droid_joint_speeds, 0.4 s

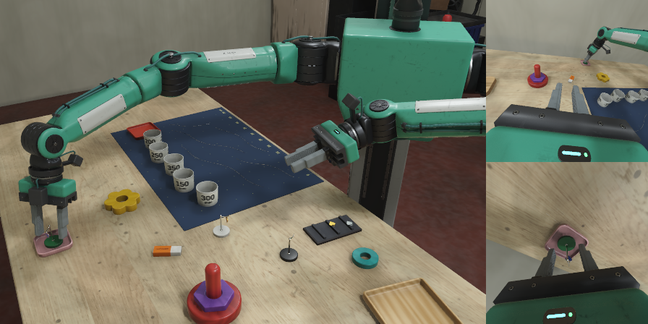R joints 96 60 -111 39 111 -69 154, 672 -751 35, 25 0 -97, -2 100 0, 47. L joints 100 10 -100 110 -159 39 86, 541 -231 201, 50 -81 -31, -85 -53 0, 21. Torso joints 572. Base. Camera 1362 -147 680, -84 -20 -50, -22 97 -1

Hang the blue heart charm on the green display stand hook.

[0.30, -0.02, 0.08, -0.03, -0.19, -0.33, 0.04, 0.57, 0.00, 0.00, 0.00, 0.00, 0.00, 0.00, 0.00, 0.81, -0.001, 0.000, 0.000, 0.000]
